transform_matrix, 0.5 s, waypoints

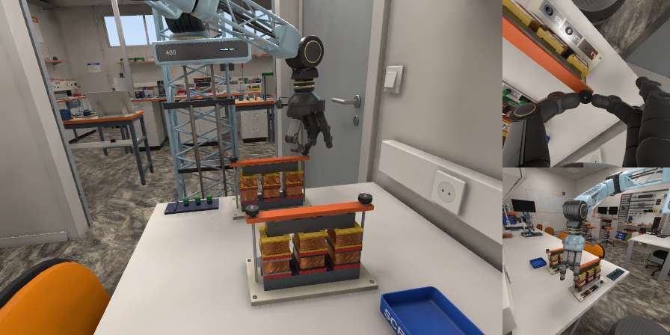R 453 359 194, 0 2 -100, -66 75 2, 17, tips 0 -22 158, 30 95 176, 0 18 161, -30 99 175. Camera 1231 133 430, -94 7 -34, 9 99 -6
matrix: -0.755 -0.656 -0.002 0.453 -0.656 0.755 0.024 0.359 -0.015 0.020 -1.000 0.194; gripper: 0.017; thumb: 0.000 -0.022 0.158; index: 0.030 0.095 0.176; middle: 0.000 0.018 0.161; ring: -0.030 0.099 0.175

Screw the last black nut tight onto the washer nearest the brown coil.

matrix: -0.752 -0.659 -0.002 0.453 -0.659 0.752 0.024 0.359 -0.014 0.019 -1.000 0.193; gripper: 0.022; thumb: 0.000 -0.026 0.158; index: 0.030 0.100 0.173; middle: 0.000 0.021 0.161; ring: -0.030 0.103 0.172
